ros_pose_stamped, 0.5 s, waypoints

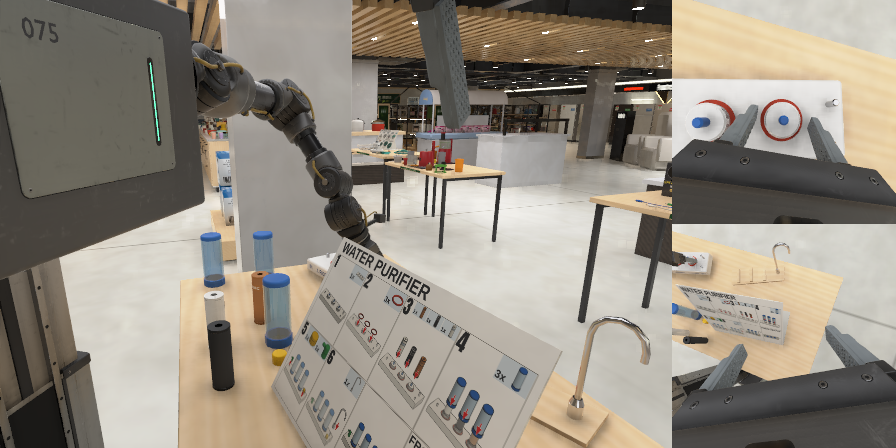R 539 -120 485, 21 46 -86, 91 -42 0, 110. L 339 638 63, 41 28 -87, 56 -83 -1, 70. Base. Camera 476 -378 480, -24 94 -26, 97 24 0
right_pose: {position: {x: 0.5385, y: -0.1205, z: 0.4853}, orientation: {x: -0.813, y: -0.520, z: -0.221, w: 0.140}}
right_gripper: {position: 0.1100}
left_pose: {position: {x: 0.3394, y: 0.6380, z: 0.0630}, orientation: {x: -0.924, y: -0.284, z: -0.245, w: 0.079}}
left_gripper: {position: 0.0704}
base: {forward: 0.0000, left: 0.0000, turn_left: 0.000}

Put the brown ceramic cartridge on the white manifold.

right_pose: {position: {x: 0.5383, y: -0.1211, z: 0.4854}, orientation: {x: -0.813, y: -0.520, z: -0.221, w: 0.140}}
left_pose: {position: {x: 0.3569, y: 0.5978, z: 0.1467}, orientation: {x: -0.960, y: -0.151, z: -0.232, w: 0.041}}
left_gripper: {position: 0.0676}
base: {forward: 0.0002, left: 0.0000, turn_left: 0.001}
